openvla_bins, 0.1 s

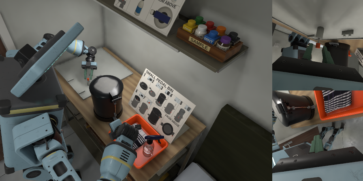R -114 206 1026, -38 14 91, 44 90 4, 0. L -365 -97 1549, -7 98 -16, 100 7 -1, 32. Base. Camera 1137, 5 -70 -72

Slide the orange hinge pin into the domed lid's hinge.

128 128 128 128 128 128 0 128 128 128 128 128 128 7 128 128 128
